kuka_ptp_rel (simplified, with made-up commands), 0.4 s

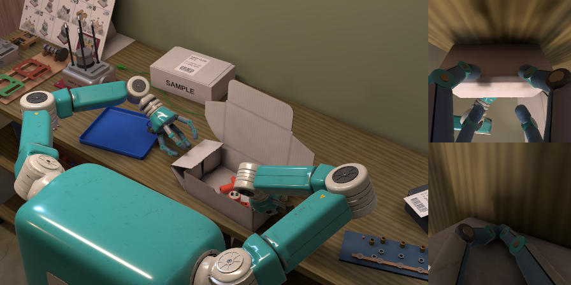R joints 101 46 -98 120 61 -75 -27, 472 -134 27, 50 -8 -86, -54 75 -38, 18, tips 0 -8 122, 4 0 127, 0 23 122, -25 0 122. L joints 66 65 -61 87 140 -63 -122, 502 185 88, -8 -84 -54, 75 31 -59, 60, tips 0 37 124, 37 0 123, 0 -37 123, -37 0 123. Torso joints 328. Base. Camera -624 -695 1296, 63 43 -64, 56 -83 -1

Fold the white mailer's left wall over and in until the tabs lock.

R: GRIP(3.0)
L: PTP_REL {A1 0.70, A2 -2.16, A3 -0.31, A4 1.79, A5 -1.56, A6 2.89, A7 2.75}
L: GRIP(60.3)
